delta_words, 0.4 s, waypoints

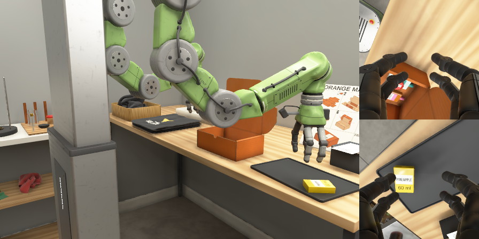R 382 286 853, 0 100 1, 2 -1 100, 72, tips 18 -44 146, 18 44 146, -18 43 146, -18 -44 146. L 76 235 1356, 4 100 7, 42 -8 90, 37, tips 18 26 146, 18 -26 147, -18 -26 146, -18 27 147. Base. Camera 1211, 0 21 98, 100 1 0

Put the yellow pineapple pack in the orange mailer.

R right 28 down 5 near 41 tipnear 1 cw 4t500500500i500500500m500500500 L right 1 near 1 open 1i500500500m500500500r500500500 B500500500
